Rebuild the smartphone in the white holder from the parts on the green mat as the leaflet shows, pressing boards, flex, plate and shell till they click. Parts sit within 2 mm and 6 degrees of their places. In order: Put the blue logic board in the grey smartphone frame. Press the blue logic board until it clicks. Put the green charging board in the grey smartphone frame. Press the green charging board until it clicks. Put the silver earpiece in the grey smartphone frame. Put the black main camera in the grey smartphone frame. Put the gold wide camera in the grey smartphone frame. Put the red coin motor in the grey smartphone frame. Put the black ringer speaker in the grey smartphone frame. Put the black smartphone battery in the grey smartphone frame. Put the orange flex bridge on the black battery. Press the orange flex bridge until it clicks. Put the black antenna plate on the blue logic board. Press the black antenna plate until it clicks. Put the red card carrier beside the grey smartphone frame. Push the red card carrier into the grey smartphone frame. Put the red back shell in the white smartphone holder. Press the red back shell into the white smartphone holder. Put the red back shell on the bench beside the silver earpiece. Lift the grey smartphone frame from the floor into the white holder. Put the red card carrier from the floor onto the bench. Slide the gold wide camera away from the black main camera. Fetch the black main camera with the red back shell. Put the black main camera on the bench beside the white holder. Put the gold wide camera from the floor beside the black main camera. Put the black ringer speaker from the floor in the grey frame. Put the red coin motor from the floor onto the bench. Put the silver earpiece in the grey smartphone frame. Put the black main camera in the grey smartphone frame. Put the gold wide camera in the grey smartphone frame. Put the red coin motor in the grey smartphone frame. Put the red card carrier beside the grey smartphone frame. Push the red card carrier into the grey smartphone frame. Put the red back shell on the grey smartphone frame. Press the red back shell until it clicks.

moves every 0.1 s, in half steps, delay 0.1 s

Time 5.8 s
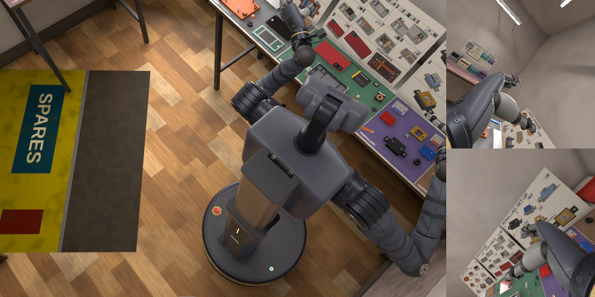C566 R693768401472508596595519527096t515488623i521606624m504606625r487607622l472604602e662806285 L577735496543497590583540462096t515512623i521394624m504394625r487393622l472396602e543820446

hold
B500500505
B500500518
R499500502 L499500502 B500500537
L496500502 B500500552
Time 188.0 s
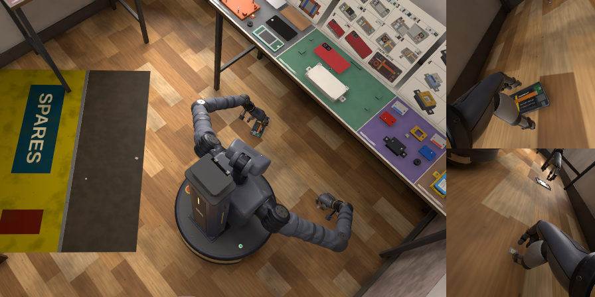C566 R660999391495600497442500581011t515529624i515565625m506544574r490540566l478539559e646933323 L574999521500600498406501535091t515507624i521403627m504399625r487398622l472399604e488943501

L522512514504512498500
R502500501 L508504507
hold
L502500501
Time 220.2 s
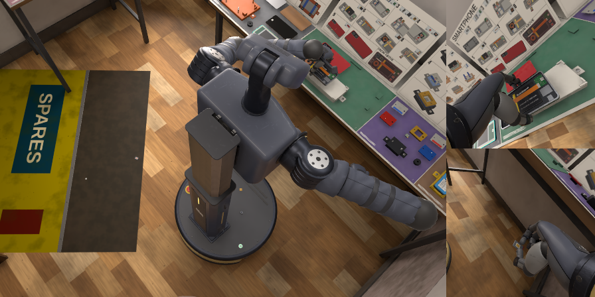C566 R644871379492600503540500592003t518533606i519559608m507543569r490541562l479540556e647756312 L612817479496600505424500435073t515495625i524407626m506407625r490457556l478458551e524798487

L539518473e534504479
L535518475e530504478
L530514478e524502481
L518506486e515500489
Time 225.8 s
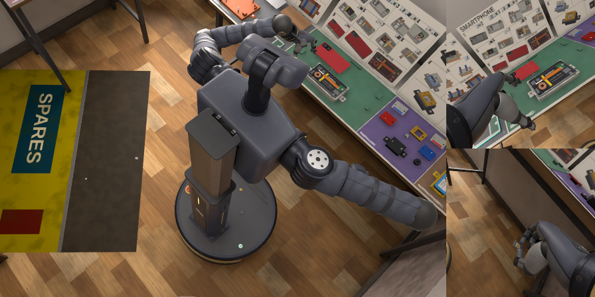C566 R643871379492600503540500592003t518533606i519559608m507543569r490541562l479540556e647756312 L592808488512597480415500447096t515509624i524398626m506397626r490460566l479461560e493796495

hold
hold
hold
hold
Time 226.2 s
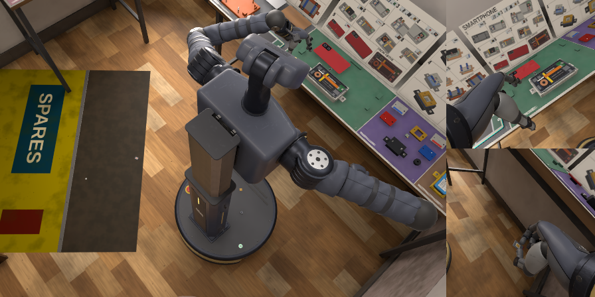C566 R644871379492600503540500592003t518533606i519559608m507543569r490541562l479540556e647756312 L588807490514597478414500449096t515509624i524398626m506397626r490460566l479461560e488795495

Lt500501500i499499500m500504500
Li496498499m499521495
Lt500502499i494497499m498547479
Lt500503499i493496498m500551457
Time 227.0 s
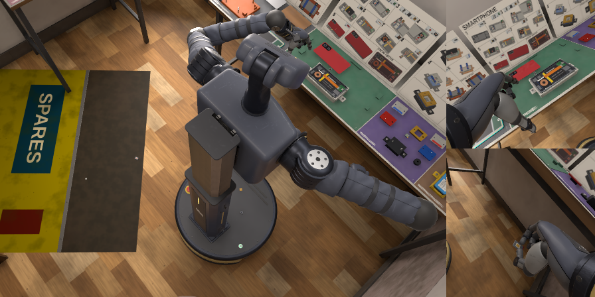C566 R644871379492600503540500592003t518533606i519559608m507543569r490541562l479540556e647756312 L588807490513597478414500449072t515512623i515394624m506456579r490460566l479461560e488795495

hold
hold
Lm500500499
Re493506486
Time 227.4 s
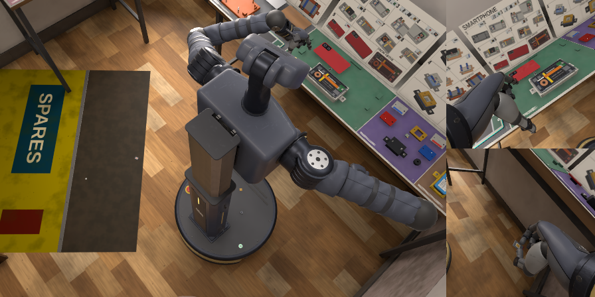C566 R644871379492600503540500592003t518533606i519559608m507543569r490541562l479540556e647756312 L589807490513597478414500449072t515513623i515394624m507456575r490460566l479461560e488795495

hold
R495498503505500507500e486516474 Lt500487502i500508502
R487496512515500516500 Lt500483501i500511502
R484496510518500522500 Lt500486498i500512501
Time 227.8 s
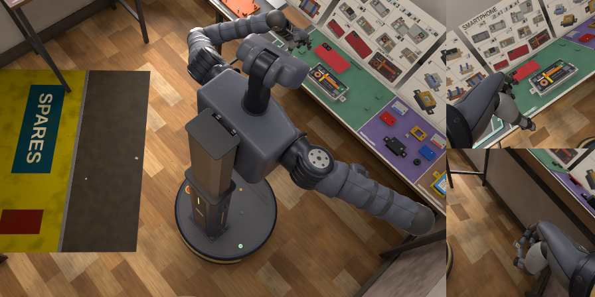C566 R643871380488599506540499592003t518533606i519559608m507543569r490541562l479540556e645758309 L589807490513597478414500449062t515505624i515399625m506456574r490460566l479461560e488795495

R488496505514498518500 Lt500491493i500511494
R492496506511498515500 Lt501490486i500510490
R491496508511500512500 Lt501490485i501512483
R493498505509500511500 Lt501488489i501511487
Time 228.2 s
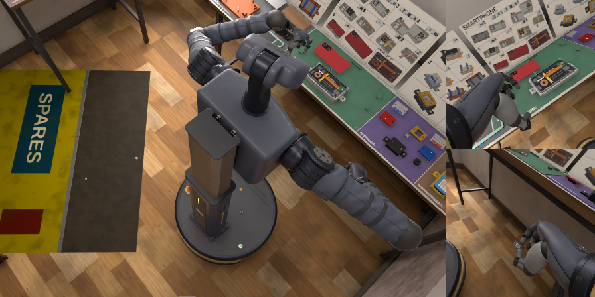C566 R639870382476596516539495592003t518533606i519559608m507543569r490541562l479540556e638766300 L588807490513597478414500449037t516488614i515416618m506456574r490460566l479461560e488795495

R495496506509500511500 Lt501488495i501510493
R495496506509500511500 Lt501490498i501510498
R493496508509500511500 Lt500498500i500501500
R491492508512500513500 Lt500499499i501502499m500500498r500499499l500500499
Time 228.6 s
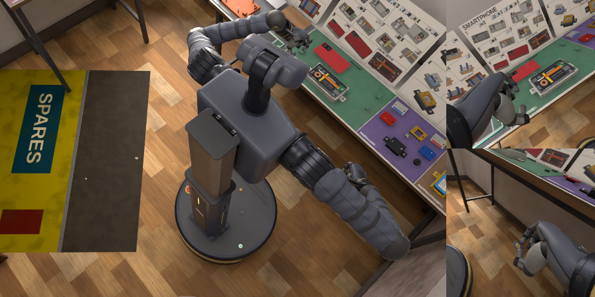C566 R638869383468592522540492591003t518533606i519559608m507543569r490541562l479540556e632773294 L589807490513597478414500449017t517475606i517430608m506456574r490460566l479461560e488795495

R487472512518502522500 Lt500499500i500505500m499500500r500499500l500499500
R484448515523502528500 Li500505500m500500501l500499500
R492426509515504519500e487478475 Lt500497500i500504500m500500501r500500501l500500501
R502414501503506505500e500444473 Lt500499499l500501500
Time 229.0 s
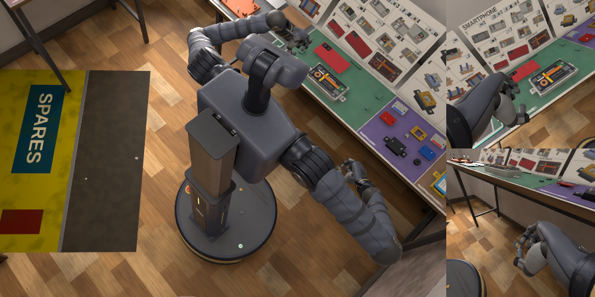C566 R635861386454582534543487590003t518533606i519559608m507543569r490541562l479540556e627777290 L589807490513597478414500449015t517475606i517433608m506457574r490459566l479460559e488795495

R507408498496506499500e510424480 Lt501496498i501505498m500500498r500500498l500500498
R508408499494506498500 Lt500501500i500501500m500500499r500501500l501500500
R510408498496506499500 Lt500497500i500504499m500500499r500500499l500500499
R508408497496506499500 Lt500500501i500498501m500500501r500500501l500500501
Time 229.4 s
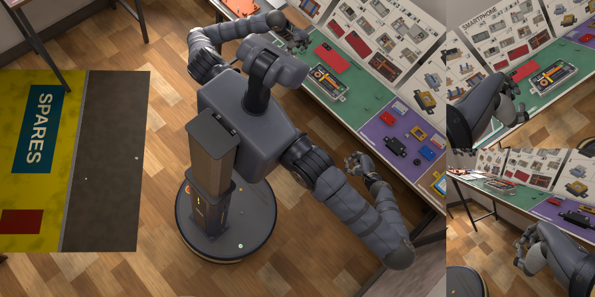C566 R636842385457584533547489588003t518533606i519559608m507543569r490541562l479540556e628762286 L588807490513597478414500449011t517472605i518436607m506457573r490460565l479461559e488795495

R507408498496506499500
R507410501496506499500
R508418512494508498500 Lm500500501
R509428526493508496500e499462502
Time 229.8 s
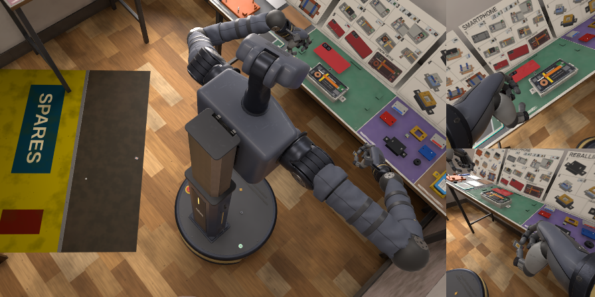C566 R638822385460586532551491586003t518533606i519559608m507543569r490541562l479540556e628744283 L588807490513597478414500449011t517472606i518435607m506457574r490460566l479461559e488795495

R508452539491508495500
R509476548493508496500
R509490550493510496500
R512492556492510493500
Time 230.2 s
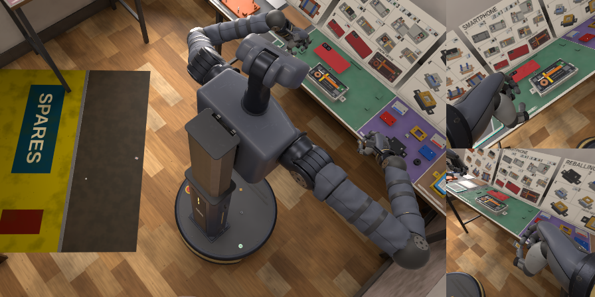C566 R640814393464589529555495583003t518533606i519559608m507543569r490541562l479540556e629744284 L588807490513597478414500449011t517472606i518434607m506457574r490460566l479461560e488795495

R514494571489512491500e514654550
R515496585488514489500
R516496594486516488500
R513498594486516488500
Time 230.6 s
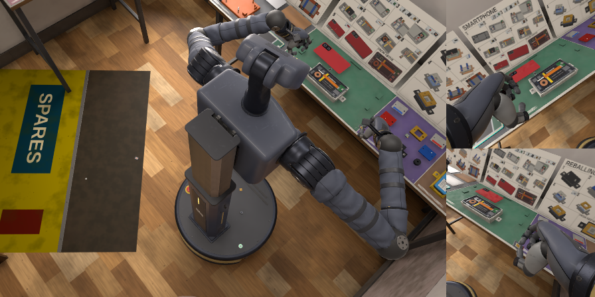C566 R643813409473593525562497578003t518533606i519559608m507543569r490541562l479540556e632775295 L589807489513597478414500449011t517472606i518434607m506457574r490460566l479461560e488795495

R512496593486514488500
R513496591488514489500
R513500591488514489500
R514504590488516489500
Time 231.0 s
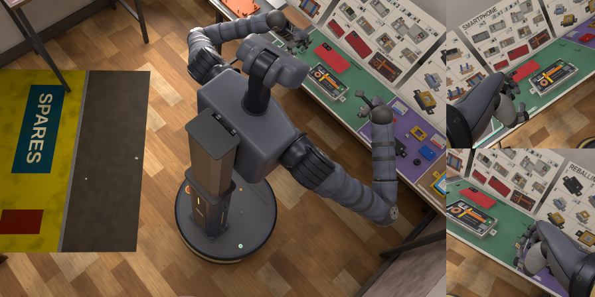C566 R647812429482597519571499571003t518533606i519559608m507543569r490541562l479540556e638791322 L588807490513597478414500449011t517472606i518434607m506457574r490460566l479461560e488795495

R515512585487518491500
R518520582488520492500
R520528577491522492500
R522534572492524493500
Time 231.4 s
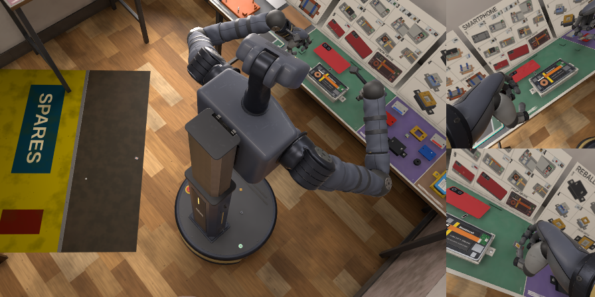C566 R651815447490599512580501560003t518533606i519559608m507543569r490541562l479540556e639795347 L588807490513597478414500449011t517472606i518434607m506457574r490460566l479461560e488795495

R523540568492526493500
R524542567494526495500
R523544565494524495500
R521544558494522495500
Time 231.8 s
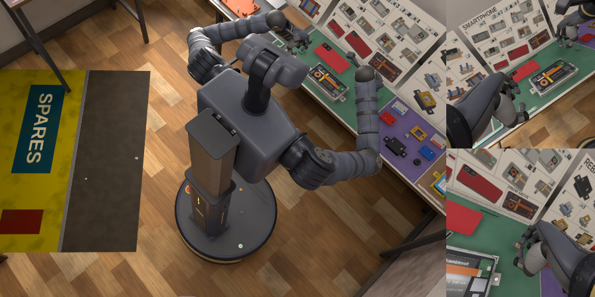C566 R656823462495600508590501544003t518533606i519559608m507543569r490541562l479540556e634795366 L588807490513597478414500449011t517472606i518434607m506457574r490460566l479461560e488795495

R515544543495516496500e482490551
R510544525498510499500e493490526
R506542508e496500507
R503534500
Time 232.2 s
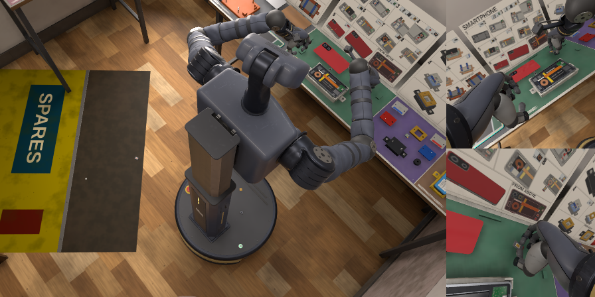C566 R659832470498600505594500535003t518533606i519559608m507543569r490541562l479540556e630793378 L588807490513597478414500449011t517472606i518434607m506457574r490460566l479461560e488795495

R500520497
R498506499501500498500
hold
R501500498
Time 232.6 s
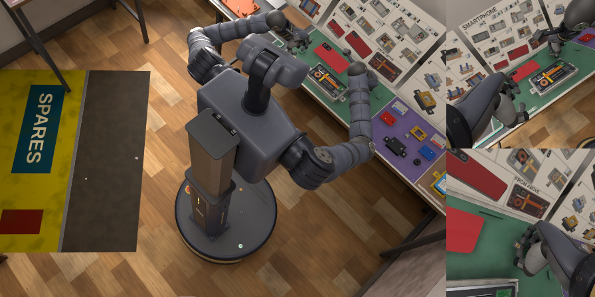C566 R659836470498600505594500535003t518533606i519559608m507543569r490541562l479540556e630794378 L588807490513597478414500449011t517472606i518434607m506457574r490460566l479461560e488795495

hold
hold
hold
hold
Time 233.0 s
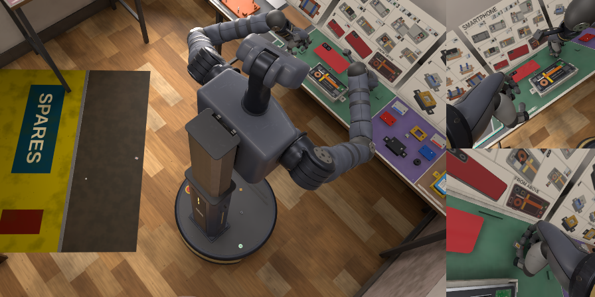C566 R659836470498600505594500535003t518533606i519559608m507543569r490541562l479540556e630794378 L588807490513597478414500449011t517472606i518434607m506457574r490460566l479461560e488795495

R501500498
hold
R500502500
R500512500
